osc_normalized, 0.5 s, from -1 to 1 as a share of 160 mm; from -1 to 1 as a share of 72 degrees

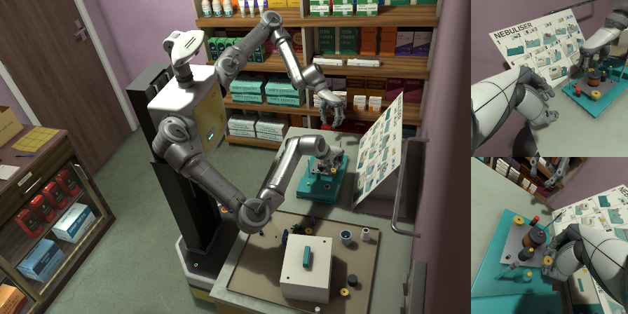R 582 71 52, 9 -4 -100, 41 91 0, 17, tips 16 33 134, 26 66 135, 7 67 135, -11 46 60. L 524 298 109, -1 -37 -93, -95 29 -11, 32, tips 15 -27 134, 26 -74 136, 7 -75 135, -11 -43 71. Base. Camera 832 -1061 1168, -39 65 -65, 91 37 -18

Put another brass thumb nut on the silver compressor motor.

[0.000, -0.002, 0.003, 0.000, 0.000, 0.000, 0.59, 0.005, -0.062, 0.012, 0.006, 0.041, 0.004, 0.001, 0.036, 0.006, 0.000, 0.000, 0.000, 0.002, -0.012, 0.050, -0.001, 0.001, -0.004, 0.40, 0.000, 0.000, 0.000, 0.000, 0.000, 0.000, 0.000, 0.000, 0.000, 0.000, 0.000, 0.000, 0.000, 0.000, 0.000]
